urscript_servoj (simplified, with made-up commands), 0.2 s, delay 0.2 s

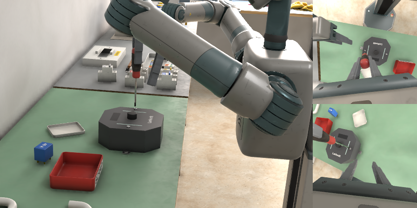R joints -40 102 58 139 -72 70 50, 420 -298 980, 22 34 -91, 18 -93 -31, 58. L joints 118 -6 -84 83 -63 95 -70, 462 -178 1095, 0 0 -100, -30 95 0, 28. Torso joints 590. Base. Camera 276 1380 1512, 7 -94 -34, -99 -9 5
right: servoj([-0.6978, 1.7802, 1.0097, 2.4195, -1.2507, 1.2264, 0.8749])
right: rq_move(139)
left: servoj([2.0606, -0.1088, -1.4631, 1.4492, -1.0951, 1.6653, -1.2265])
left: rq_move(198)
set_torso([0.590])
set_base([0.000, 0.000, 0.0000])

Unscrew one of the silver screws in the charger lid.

right: servoj([-0.6960, 1.7807, 1.0110, 2.4187, -1.2479, 1.2283, 0.8748])
left: servoj([1.9610, -0.1224, -1.3418, 1.4554, -1.1974, 1.7758, -2.1953])
left: rq_move(255)
set_torso([0.589])
set_base([0.000, 0.000, -0.0001])
